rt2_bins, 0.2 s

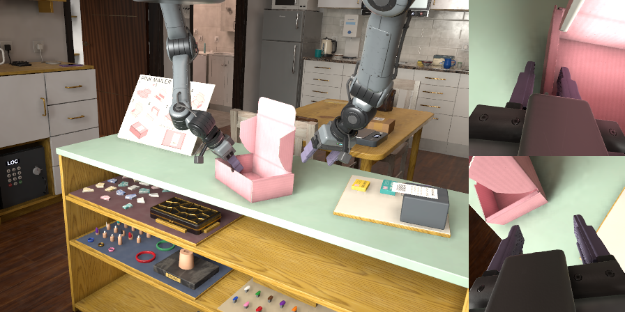R 345 -207 150, 1 65 -76, 96 -21 -17, 73. L 264 118 33, 64 1 -77, 1 -100 -1, 34. Base. Camera -425 -1088 509, 47 83 -30, 88 -48 4

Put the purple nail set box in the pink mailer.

0 137 112 129 114 132 103 27 121 128 148 126 148 128 163 128 128 128
